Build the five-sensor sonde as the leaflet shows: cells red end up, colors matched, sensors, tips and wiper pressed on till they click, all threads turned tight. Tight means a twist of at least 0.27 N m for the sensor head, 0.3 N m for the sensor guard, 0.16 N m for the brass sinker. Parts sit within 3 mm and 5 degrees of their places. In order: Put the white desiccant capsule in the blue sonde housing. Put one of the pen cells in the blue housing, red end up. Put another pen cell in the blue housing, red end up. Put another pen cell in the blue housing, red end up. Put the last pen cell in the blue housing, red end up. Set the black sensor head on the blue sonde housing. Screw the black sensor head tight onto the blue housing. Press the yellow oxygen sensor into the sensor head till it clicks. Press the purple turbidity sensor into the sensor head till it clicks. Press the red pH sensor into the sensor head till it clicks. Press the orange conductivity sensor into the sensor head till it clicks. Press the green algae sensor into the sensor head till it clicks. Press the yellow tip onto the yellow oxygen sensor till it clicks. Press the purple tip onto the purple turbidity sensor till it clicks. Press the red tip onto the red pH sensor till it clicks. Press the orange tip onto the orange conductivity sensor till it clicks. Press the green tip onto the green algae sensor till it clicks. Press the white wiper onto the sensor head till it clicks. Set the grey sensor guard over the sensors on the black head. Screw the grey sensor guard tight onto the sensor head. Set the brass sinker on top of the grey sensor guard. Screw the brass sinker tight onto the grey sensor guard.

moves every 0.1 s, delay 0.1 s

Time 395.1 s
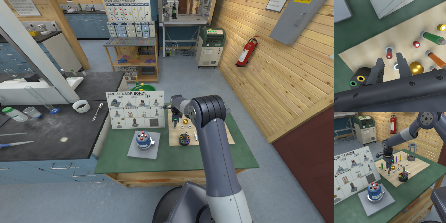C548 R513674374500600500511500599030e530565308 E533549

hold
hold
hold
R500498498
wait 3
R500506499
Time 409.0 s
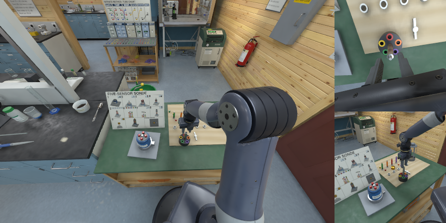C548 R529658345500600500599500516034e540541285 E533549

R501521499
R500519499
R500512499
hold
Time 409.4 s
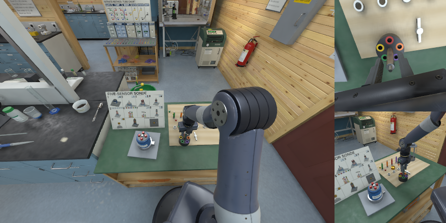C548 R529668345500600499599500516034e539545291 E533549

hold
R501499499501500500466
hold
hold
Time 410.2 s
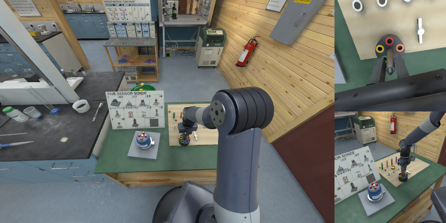C548 R529669345500600500599500516018e539545291 E533549

hold
hold
hold
R498489499500494500500
R495478499500488500500
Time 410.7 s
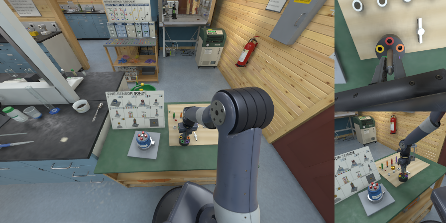C548 R529668344500600500598500518016e539545291 E533549

R489475499500480500500
R482477498500473500500
R477480497500470500500
R476482497500469500500
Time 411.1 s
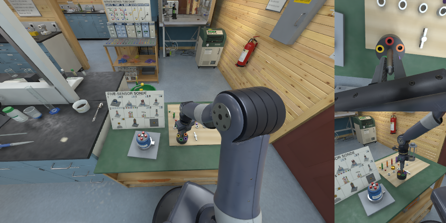C548 R523658344500600500587500550016e537542285 E533549

R476483498500469500500
R475484497500470500500
R474485497500469500500
R474485498500469501500
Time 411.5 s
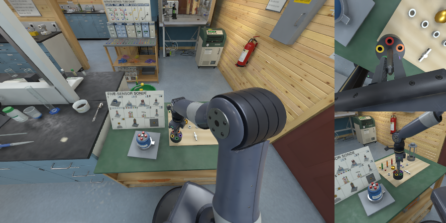C548 R512651343501600500554499584016e533540281 E533549

R475485498499470501500
R475484497500470500500
R474485497500470500500
R474485497500469500500
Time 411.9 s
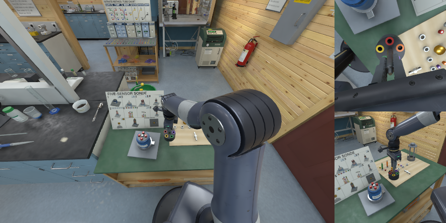C548 R500645342500600500511500599016e529539279 E533549

R475485498500470500500
R475485497500470500500
R475485497500469500500
R475485498500469501500
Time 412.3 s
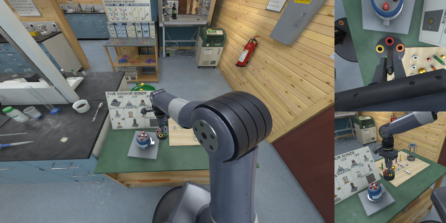C548 R489639341501600500464500593016e525539277 E533549

R475485498500470501500
R475485497500470500500
R474485497500470500500
R474487497500470500500
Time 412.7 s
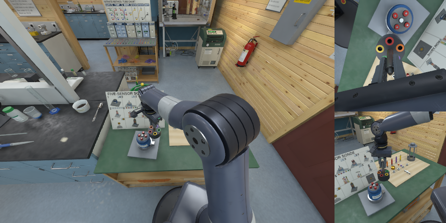C548 R477632340500600500426500567016e521540276 E533549

R473489497500469500500
R473491498500470500500
R472495498500470501500
R474501497500471501500
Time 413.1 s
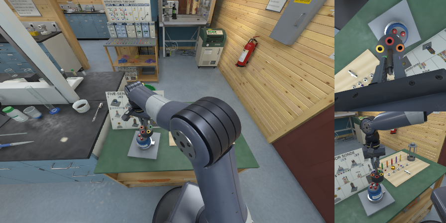C548 R465628339501600500403500526016e516542276 E533549

R483512498500476500500
R492520498500483500500
R498514499500491500500
R501505499
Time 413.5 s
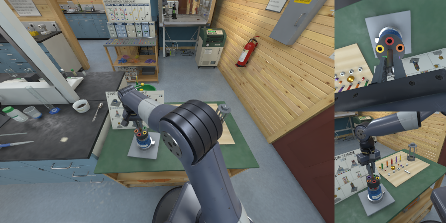C548 R458634339500600500400500494016e510546279 E533549

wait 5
R501498500
hold
hold
hold
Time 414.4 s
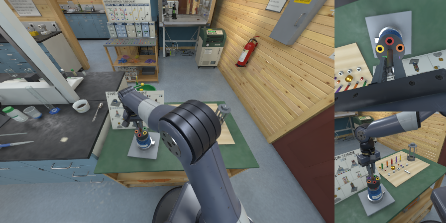C548 R458635339501600500400501493016e510546279 E533549

R501500499
R501503499
R500505499
R500505499
R501504499
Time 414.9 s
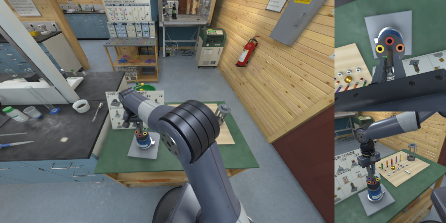C548 R458637339500600500400500493016e510547279 E533549

R501504499
R501504499
R501504499
R501505500
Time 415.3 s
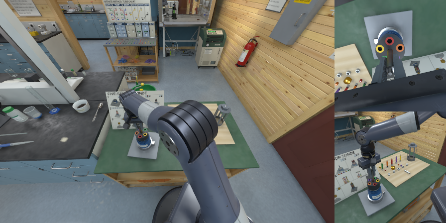C548 R458639339500600500400500493016e509547280 E533549

R501505500
R501504499
R501499499
R501499500
hold
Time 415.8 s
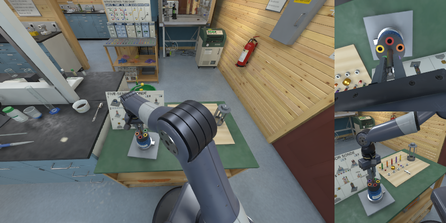C548 R458641339500600500400500493016e509548280 E533549

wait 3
R500499500500522500500
R500499500500545500500
R500499500501552500500
R500499500501554500500
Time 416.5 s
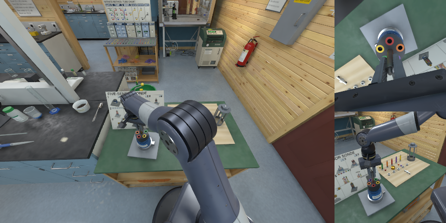C548 R458641339500600500406500535016e509548281 E533549

R500499500501554500500
R500499500500553500500
R500499500500553500500
R500499500501554500500
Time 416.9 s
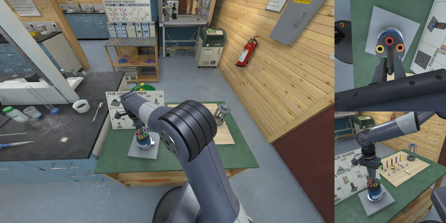C548 R458641339500600500460500592016e509548281 E533549

R500499500501555500500
R500499500500554500500
R500499500500554500500
R500499500501552500500
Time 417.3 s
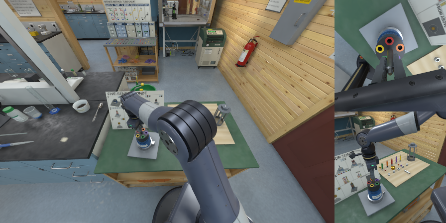C548 R458641339500600500539500592016e509548281 E533549

R500499500501553500500
R500499500501554500500
R500499500501555500500
R500499500501553500500
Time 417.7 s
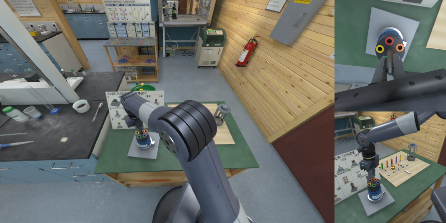C548 R458641339500600500593500535016e509548281 E533549

R500499500501554500500
R500499500501553500500
R500499500501553499500
R500499500501554499500
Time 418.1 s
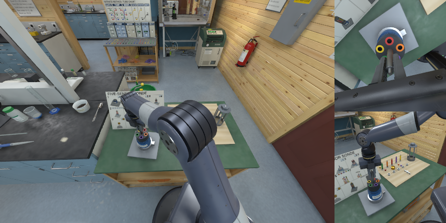C548 R458641339500600500590500457016e509548281 E533549

R500499500501553499500
R501499500501553500500
R501499500501554500500
R500499500501554500500
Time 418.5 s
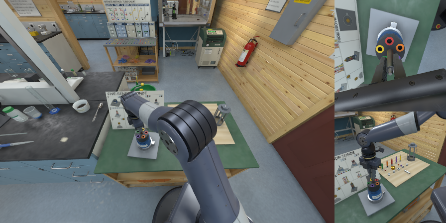C548 R458641339500600500531500405016e509548280 E533549

R500499500500552500500
R500499500500549500500
R500499500500531500500
R500499500500510499500
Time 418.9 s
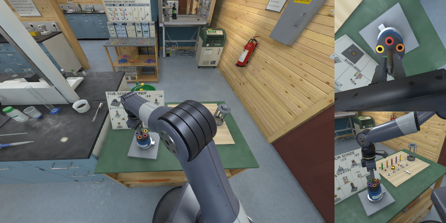C548 R458641339500600500459500409016e509548281 E533549

hold
R500499500500500500500
hold
hold
R501499499500500500500
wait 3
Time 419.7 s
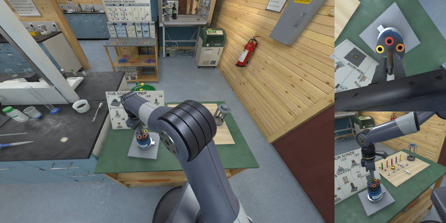C548 R458641339500600500455500411016e509548280 E533549

R501499500500499500510
R500500500500495500500
R500500500500476500500
R500500500500456500500
R500500500500447500500
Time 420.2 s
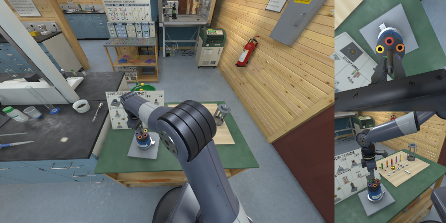C548 R458641339500600500478500402016e509548281 E533549

R500500500500446500500
R501500499500446500500
R501499499500446500500
R501499499500446500500
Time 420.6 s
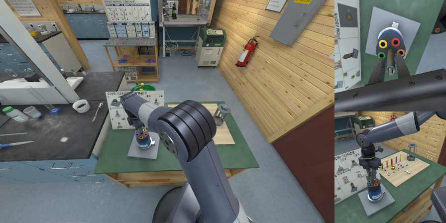C548 R458641339500600500557500418026e509548281 E533549

R501499499499447500500
R501499499499446500500
R501500500500446500500
R501499500500446500500
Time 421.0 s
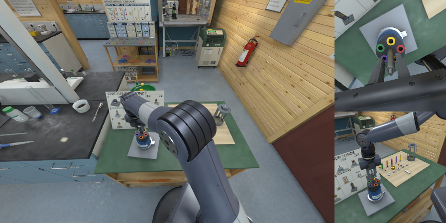C548 R458641339500600500599500486026e509548281 E533549

R501499499500447500500
R501499499500446500500
R501499499500447500500
R501500500500446500500
